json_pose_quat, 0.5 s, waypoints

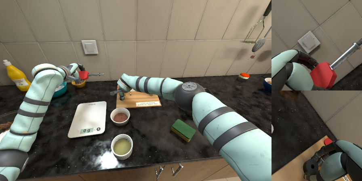R 656 25 23, -1 1 -100, 98 21 -1, 25, tips 14 21 105, 19 60 107, 4 57 106. L 661 226 195, 51 -17 -85, -86 -1 -51, 46, tips 8 -11 104, 18 -69 105, 3 -70 105. Base. Head -6 33. Camera 135 -7 498, 77 -8 -63, -10 -100 1
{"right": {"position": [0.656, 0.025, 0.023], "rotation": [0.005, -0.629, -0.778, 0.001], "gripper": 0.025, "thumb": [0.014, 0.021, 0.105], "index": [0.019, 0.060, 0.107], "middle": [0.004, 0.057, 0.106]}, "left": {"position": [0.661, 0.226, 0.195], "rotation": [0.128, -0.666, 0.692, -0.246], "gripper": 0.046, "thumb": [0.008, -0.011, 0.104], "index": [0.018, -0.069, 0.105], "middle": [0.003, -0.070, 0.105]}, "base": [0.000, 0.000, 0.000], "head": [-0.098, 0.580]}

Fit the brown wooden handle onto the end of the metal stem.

{"right": {"position": [0.656, 0.025, 0.041], "rotation": [0.029, -0.635, -0.772, -0.022], "gripper": 0.010, "thumb": [0.014, 0.034, 0.103], "index": [0.019, 0.055, 0.106], "middle": [0.004, 0.049, 0.104]}, "left": {"rotation": [0.128, -0.667, 0.692, -0.247], "gripper": 0.031, "thumb": [0.012, -0.041, 0.097], "index": [0.017, -0.052, 0.103], "middle": [0.003, -0.058, 0.103]}, "head": [-0.097, 0.580]}
